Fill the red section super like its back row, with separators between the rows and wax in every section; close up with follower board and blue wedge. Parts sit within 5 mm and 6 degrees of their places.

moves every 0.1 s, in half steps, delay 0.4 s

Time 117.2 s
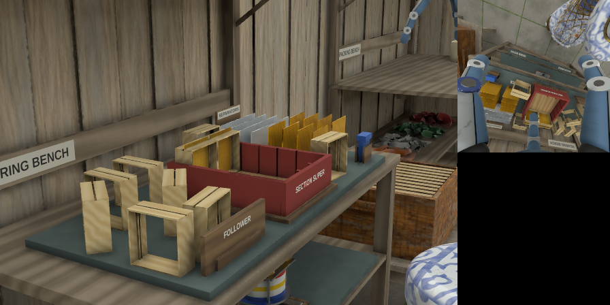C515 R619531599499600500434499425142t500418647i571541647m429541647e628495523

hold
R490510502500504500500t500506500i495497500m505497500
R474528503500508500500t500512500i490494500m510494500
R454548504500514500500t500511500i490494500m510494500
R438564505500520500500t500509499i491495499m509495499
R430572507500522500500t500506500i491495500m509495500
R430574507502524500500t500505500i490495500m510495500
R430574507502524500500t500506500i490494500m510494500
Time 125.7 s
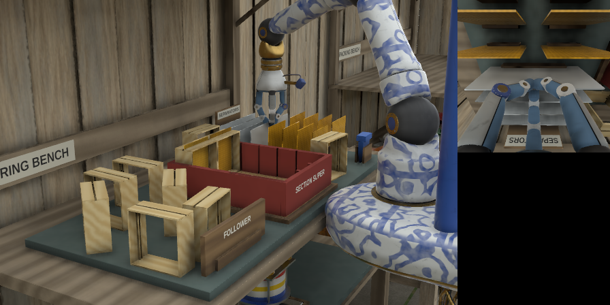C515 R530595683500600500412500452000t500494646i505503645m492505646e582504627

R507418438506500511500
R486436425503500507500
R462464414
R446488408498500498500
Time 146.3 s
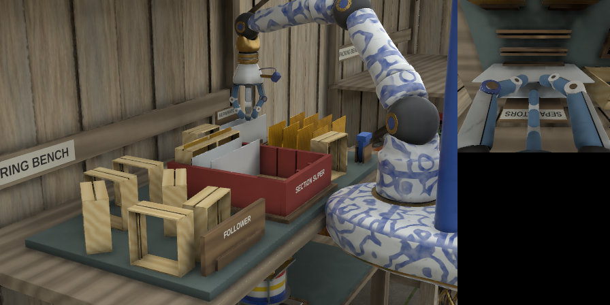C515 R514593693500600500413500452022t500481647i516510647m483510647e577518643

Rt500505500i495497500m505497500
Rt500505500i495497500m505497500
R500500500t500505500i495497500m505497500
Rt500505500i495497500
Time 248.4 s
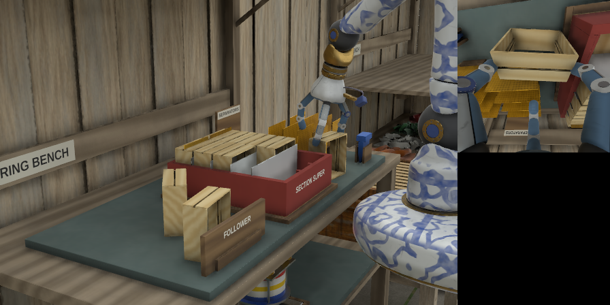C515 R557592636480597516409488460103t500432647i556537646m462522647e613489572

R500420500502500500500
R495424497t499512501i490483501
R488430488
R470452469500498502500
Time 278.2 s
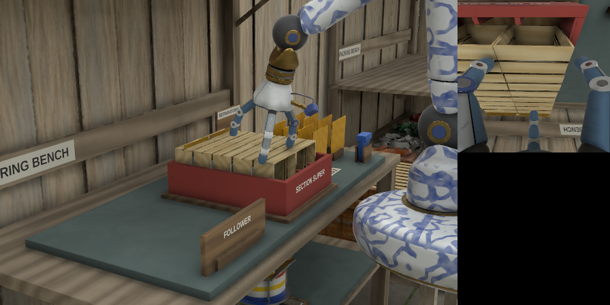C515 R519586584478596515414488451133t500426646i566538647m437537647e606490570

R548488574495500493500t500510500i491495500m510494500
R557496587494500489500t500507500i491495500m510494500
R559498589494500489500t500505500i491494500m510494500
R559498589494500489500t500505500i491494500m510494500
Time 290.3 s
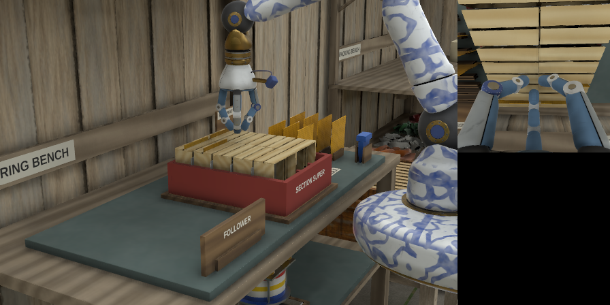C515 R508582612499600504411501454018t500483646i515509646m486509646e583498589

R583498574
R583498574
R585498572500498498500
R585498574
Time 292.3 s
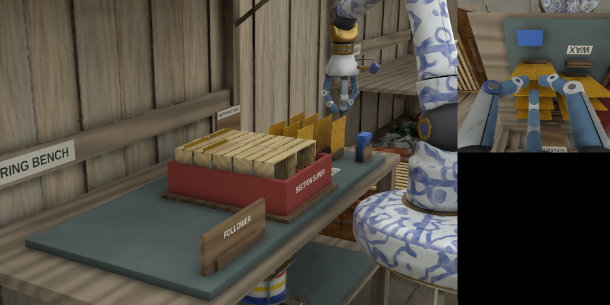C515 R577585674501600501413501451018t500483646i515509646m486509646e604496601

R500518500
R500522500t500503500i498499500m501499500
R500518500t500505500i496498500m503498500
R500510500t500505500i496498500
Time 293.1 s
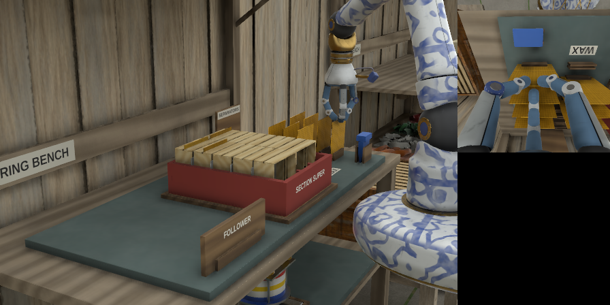C515 R577591674501600500412501452013t500486647i512507647m487508646e604497603

Rt500500499i495498500m500499500
Rt500503498i496498497m503497497
Rt500506497i493496495m508495495
Rt500510495i489494492m512494493
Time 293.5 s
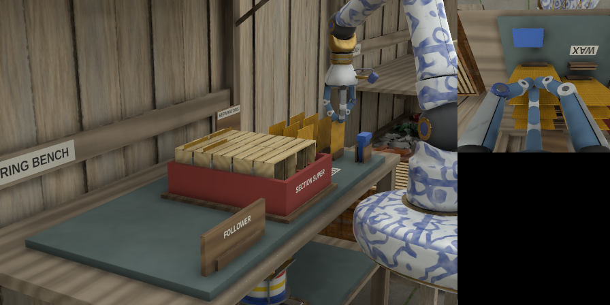C515 R577592674501600500412501452004t500491647i509505647m490506647e604497604

hold
Rm511493494
Rm510493494
hold
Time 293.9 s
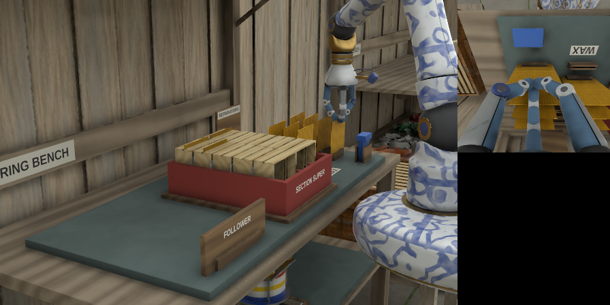C515 R577592674501600500412501452001t500493646i507504646m491505646e604497604

R500496500
R500476498
R497454494
R485444474500500502500
R472446450500502502500
R461448430502502502500
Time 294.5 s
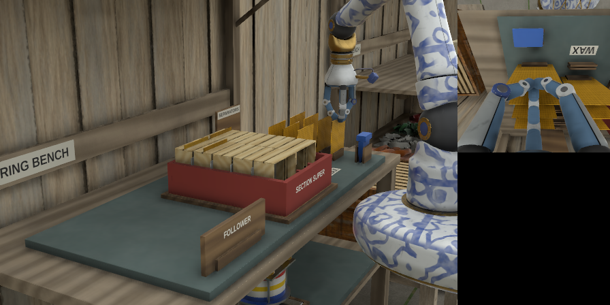C515 R577591674501600500412501452000t500493646i506504646m492505646e604497604

R452448419
R452450415500502502500
R450450416500502502500
R450448418500502502500
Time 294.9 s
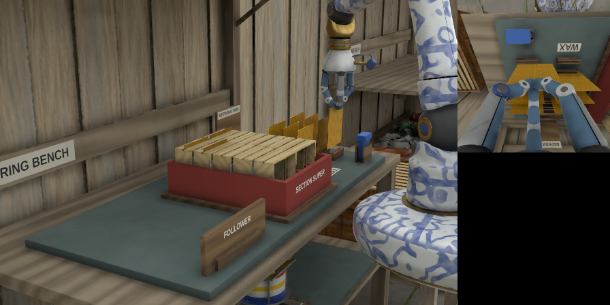C515 R574582669500600501412500453000t500493646i506504646m492505646e605494597

R450448416500502502500
R445454421500502502500
R434458427501502504500
R416472442501500506500
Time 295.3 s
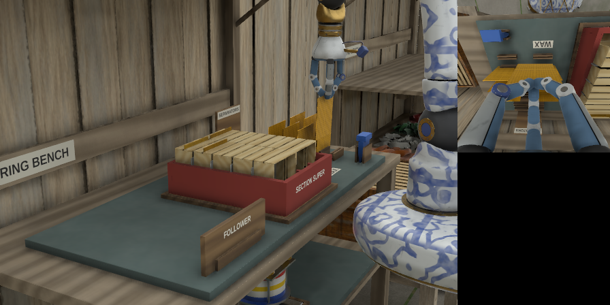C515 R563569649499600503411500454000t500493646i506504646m492505646e607491582

R404486457500500510500
R396496468498500513500
R395498473500500512500
R393500473500498512500
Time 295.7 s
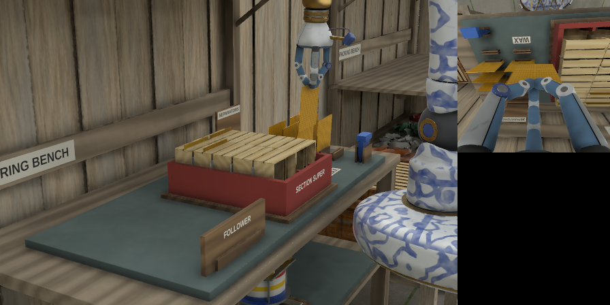C515 R550560633497600505411499455000t500493646i506504646m492505646e610490574

R398500474500498512500
R413502480500500510500
R436504485
R462504491
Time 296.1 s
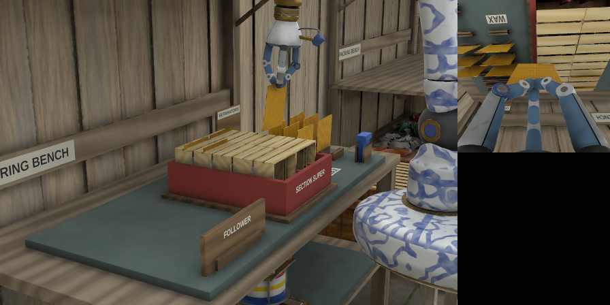C515 R528559626490599505411493455000t500493646i506504646m492505646e604490578

R481502495
R494500499
R498500502500500502500
R500500502
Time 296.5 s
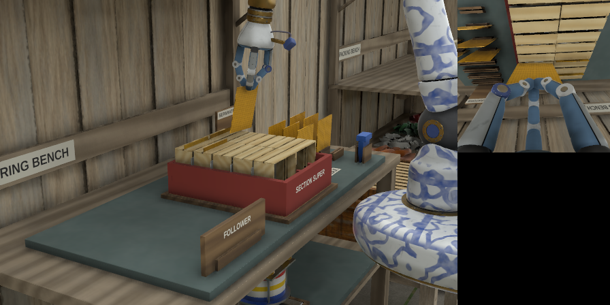C515 R513559622485599505411489455000t500493646i506504646m492505646e596493585

hold
R502500500
R502504498500498498500
R503508495499496496500
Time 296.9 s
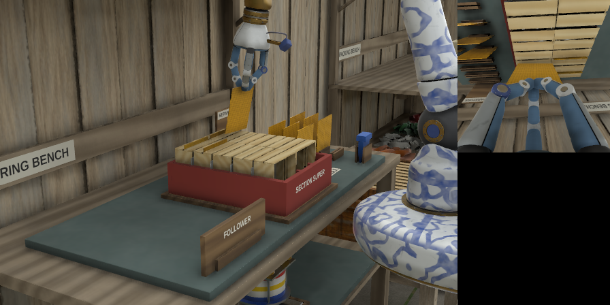C515 R510560622485599505411489455000t500493646i506504646m492505646e595493585

R503510495499496494500
R502508498499496494500
R496508501e493504516
R494508503499500496500
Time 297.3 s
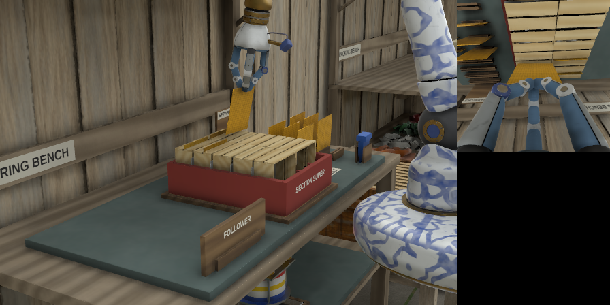C515 R511560621485599505412489454000t500493646i506504646m492505646e595493585

R497508505497500496500
R499506506497500496500
R500504510
R500504510500500498500
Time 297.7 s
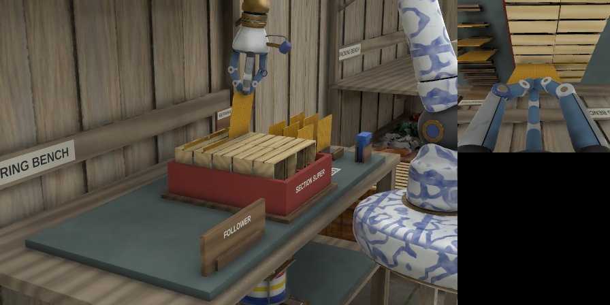C515 R511562621488599504413492452000t500493646i506504646m492505646e593494587

R498506509497500494500
R493506505495500493500
R491506504497500493500
R490506502498500490500
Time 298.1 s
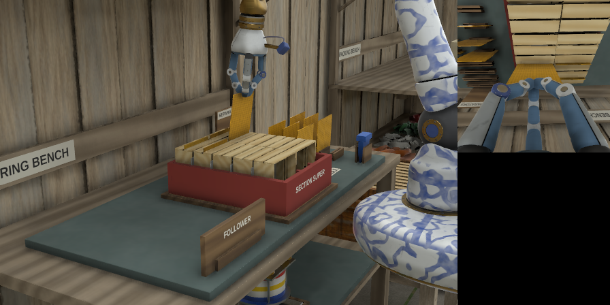C515 R510563622491600503412493453000t500493646i506504646m492505646e592495590

R490506500498500490500
R488506502499500492500
R494502501
hold
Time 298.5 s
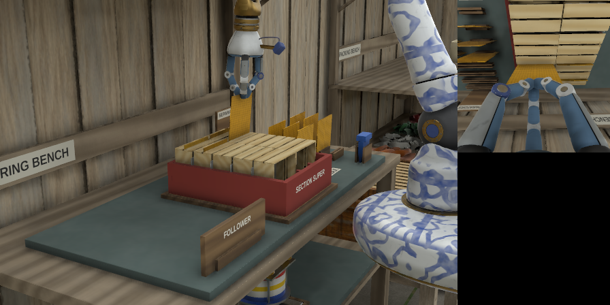C515 R509565623496600500412496453000t500493646i506504646m492505646e588497593

R500498500500500500500
R500500500
R500506498
R497520493504500497500
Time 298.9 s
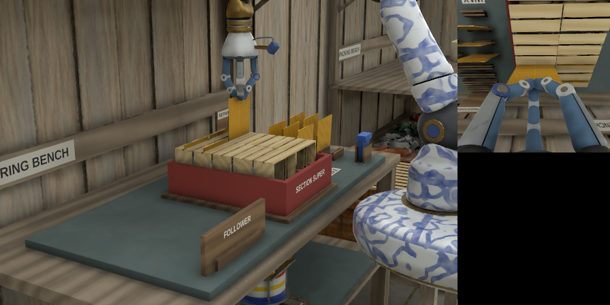C515 R508566624501600499412500453000t500493646i506504646m492505646e584499595

R495536493505500495500
R495554495
R500564500502500500500
R502568502
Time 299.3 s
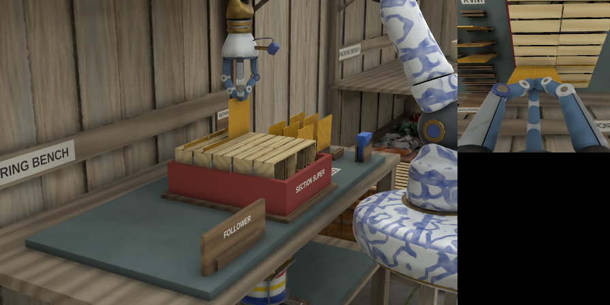C515 R508566623501600499412500453000t500493646i506504646m492505646e584499595

R500562500
R500546500
R502528500t500505498i494496497m506496497
R502512500t500501500i499499500m501499500
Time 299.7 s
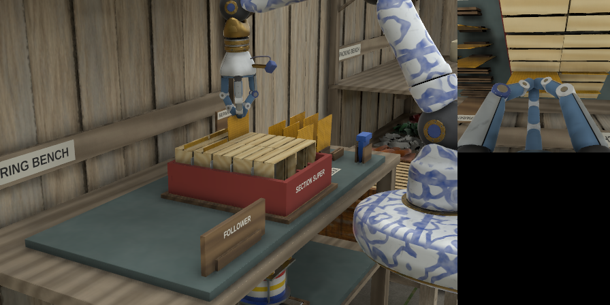C515 R507578623503600502412504453000t500493646i506504646m492505646e581501596

Rt500499500i501500500m499500500
Rt500499499i501501499m499501499
Rt500498499i501501499m499501499
Rt500498500i502502500m498501500
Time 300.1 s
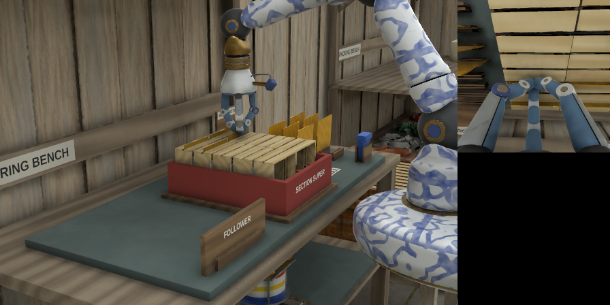C515 R507587623503600502412504453000t500493646i507504646m491505646e580502597

Rt500496500i503502500m497502500
Rt500496500i503502500m498501500
Ri503502500m499500500
Rt500498500
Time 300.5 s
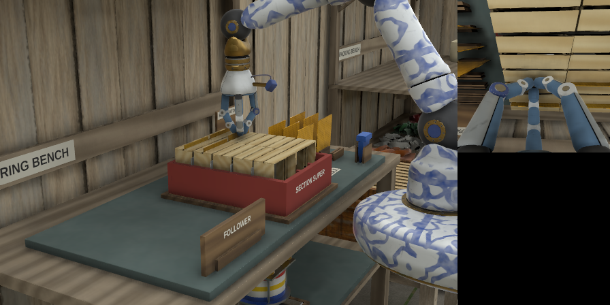C515 R507587623503600502412503453005t500491646i508504646m489506646e580502597

hold
hold
R505482505t500497500i502501500m498501500
R516466511i503501500
R544470528
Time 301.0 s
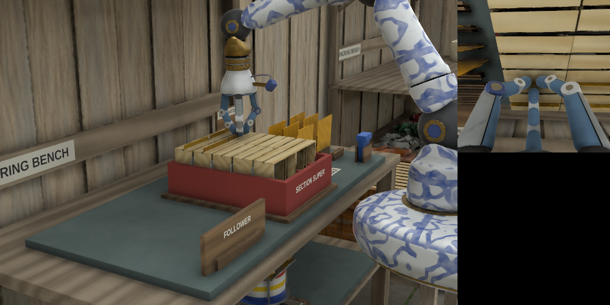C515 R507587623503600502412503453012t500486646i512507646m487507646e580502597

R572486546
R588494557
R592496558498498502500
R595498560
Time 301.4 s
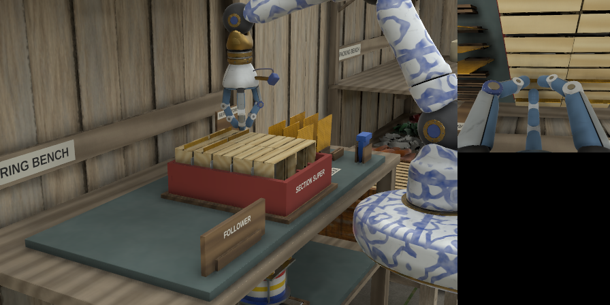C515 R509583624503600502412503453017t500484646i514508646m486508646e582501597

R595498562
R593500560
R588506557500500500500
R572516546
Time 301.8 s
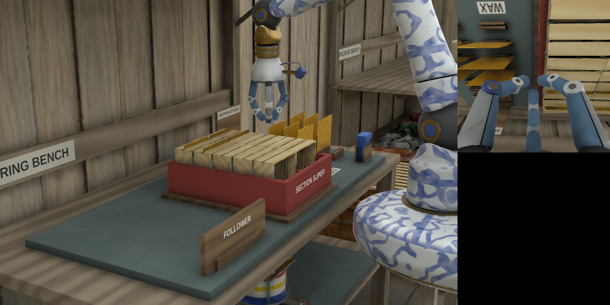C515 R528582636501600501412501452018t500483646i515508646m485508646e592496594

R551524533
R525518516
R509506504
R500500500
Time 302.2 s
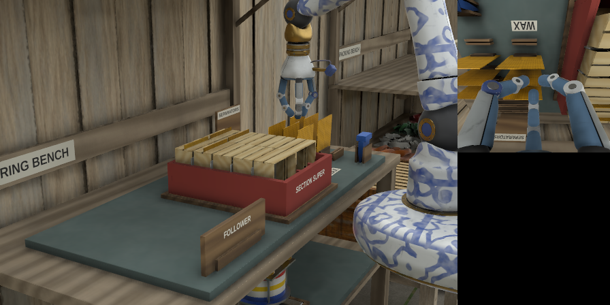C515 R546582648500600501412501452018t500483646i515508646m485508646e600494593

hold
hold
hold
R500506500
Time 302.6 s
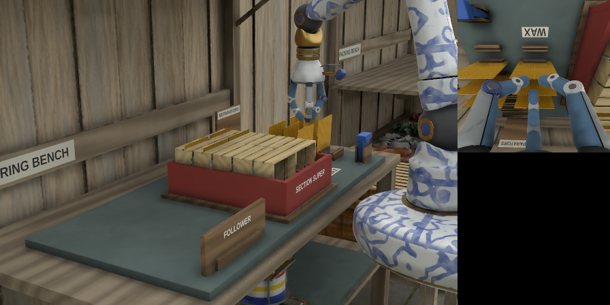C515 R551585651500600501412501452018t500483646i515508646m485508646e601494593

R502512500498500500500
R502514500
R500514500
R500518498
R500522498t500502500i498499500m502499500
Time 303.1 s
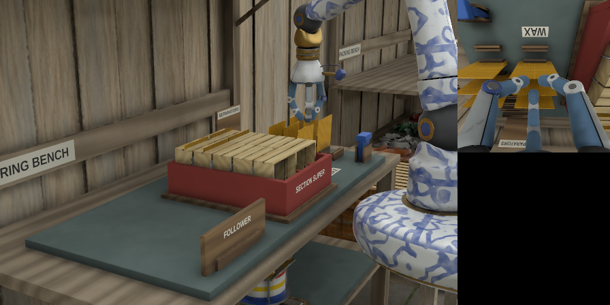C515 R551586651500600501412501452018t500483646i515508646m485508646e601494594

R500518500t500504500i496498500m504498500
R500512502
Rt500504500i496498500m504498500
Rt500504500i496498500m504498500
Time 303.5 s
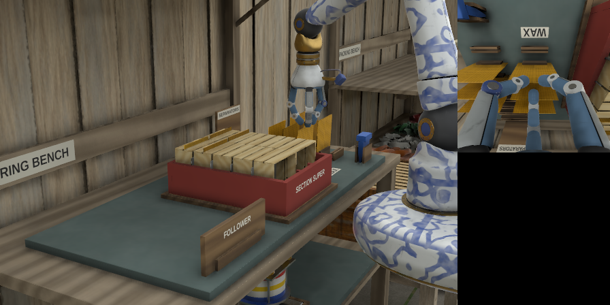C515 R551589651500600501412501452018t500483646i515508646m485508646e601494595

Rt500504500i496498500m504498500
Rt500504500i496498500m504498500
Rt500499500i496498500m500500499
Ri495497500m500500499
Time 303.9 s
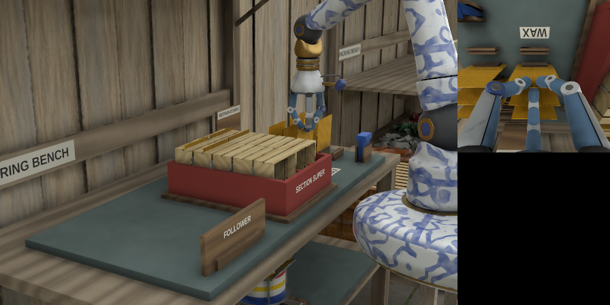C515 R551592651500600500412501452010t500487646i511506646m489506646e600495596

Rt500503499i497499498m505497498
Rt500507498i493497495m510495496
Rt500509496i490495493m513493493
Rt500508496m513493493
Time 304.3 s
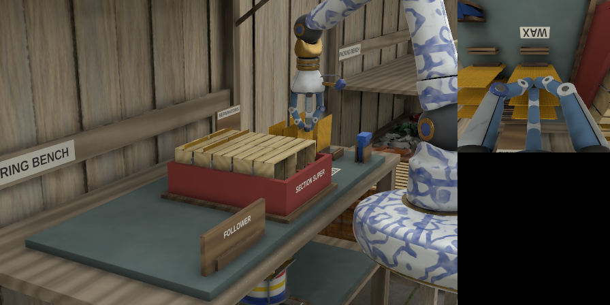C515 R551592651500600501412501452004t500491647i508505647m491505647e600495596

hold
Rm512493493
R500496498
R500476498
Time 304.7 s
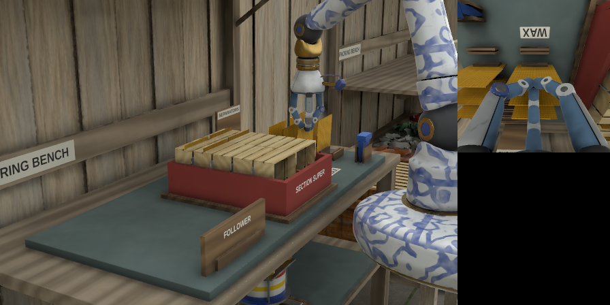C515 R551592651500600501412501452001t500492646i507503646m492505647e600495596

R499450496
R493428483500502500500
R484416468502502502500
R478410457503504504500
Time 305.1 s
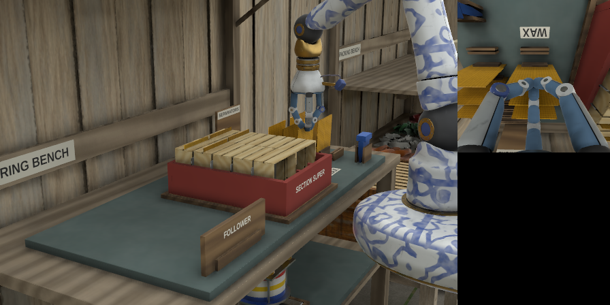C515 R551592651500600501412501452000t500492646i506503646m492505647e600495596

R474406450503504504500
R465418441502504502500
R451434432
R437462424498502502500
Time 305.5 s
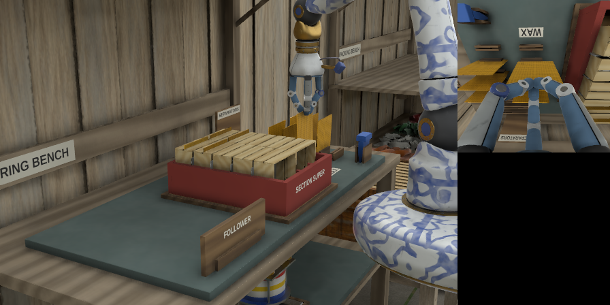C515 R549578648500600502412500453000t500492646i507503646m492505647e603492589

R428486420
R424498419496500503500
R423500417494500503500
R424500419
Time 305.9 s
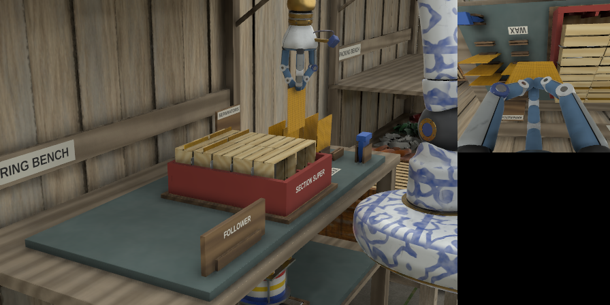C515 R544563638498600504411500455000t500492646i507503646m492505647e605491581

R423500417496500503500
R423500417496498503500
R427498422497498505500
R439500434497500505500
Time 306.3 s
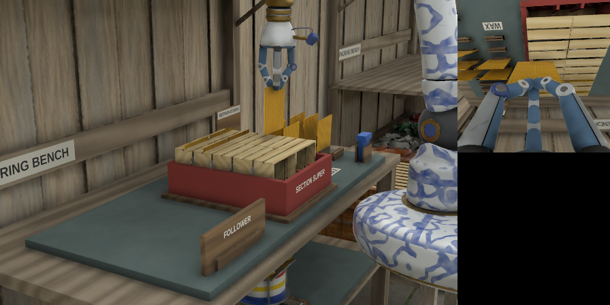C515 R527559619497600502410498456000t500492646i507503646m492505647e601491580

R454504450e470512516
R474504470e482508512
R488502488
hold
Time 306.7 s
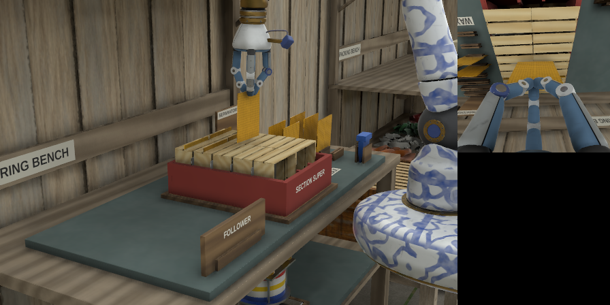C515 R511559601496600500411496455000t500492646i507503646m492505647e593493583

R500500498
hold
hold
hold
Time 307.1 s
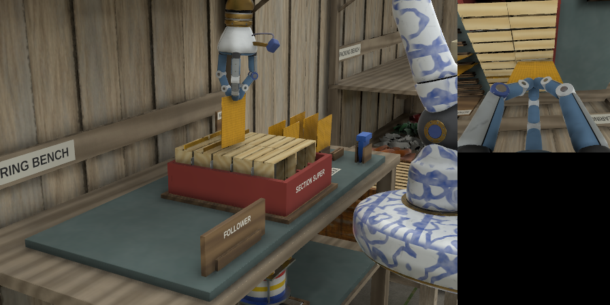C515 R504560594495600500411495455000t500492646i507503646m492505647e589495585

R502504500500498500500i489496493
R504508497
R504510497502498500500
R500508498
R498508500
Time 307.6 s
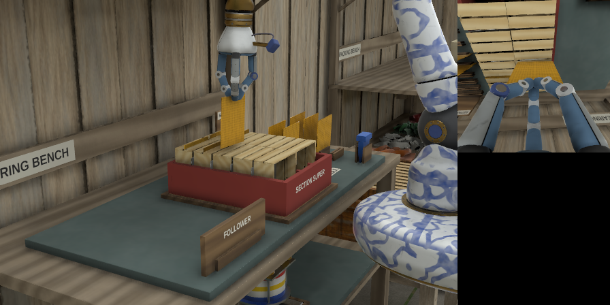C515 R504560594494600499411495455000t500492646i507503646m492505647e589495585

R500508502
R503508504
R505506505
R505504507
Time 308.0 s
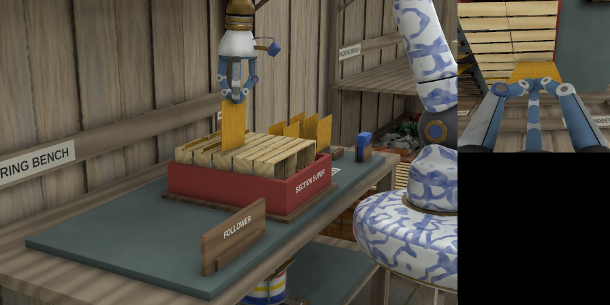C515 R505562593495600500411495454000t500492646i506503646m492505647e589495585

R503506506
R500508502i490497494m512492492
R498508498502498498500
R497508494
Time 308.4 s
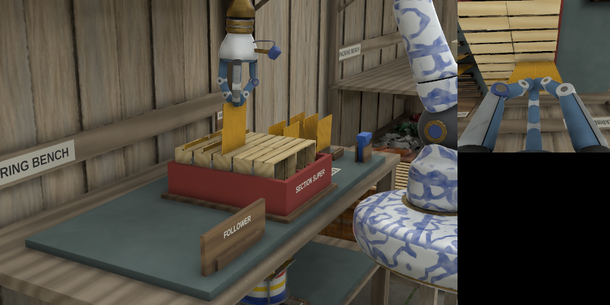C515 R505564594495600500411495454000t500492646i506503646m492505647e589495585

R497506494502500498500
R500504498
hold
hold
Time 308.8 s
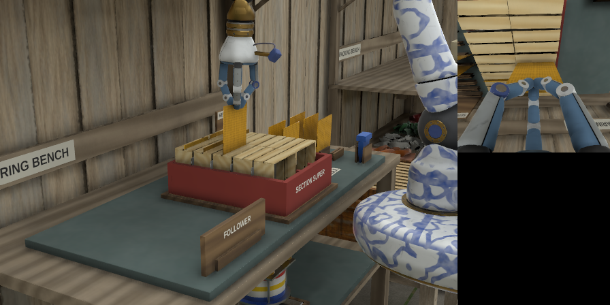C515 R505565594495600501412496453000t500492646i506503646m492504647e589495585

hold
R497514494506500499500
R494532491509500496500
R495550493
R498562498
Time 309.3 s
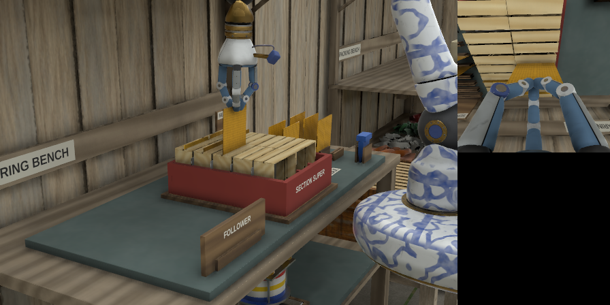C515 R505566594496600501411497454000t500492646i506503646m492504647e588495585

R500568500
R500566500
R500550502
R502534502t500505497i492498496m509494494
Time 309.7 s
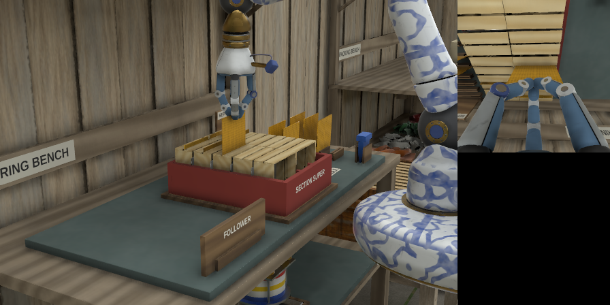C515 R504570593498600505411501454000t500492646i506503646m492504647e586496586

R502516500t500502499i497499499m503498498
Rt500499500i501500500m499500500
Rt500499500i501501500m499500500
Rt500498500i502501500m499501500
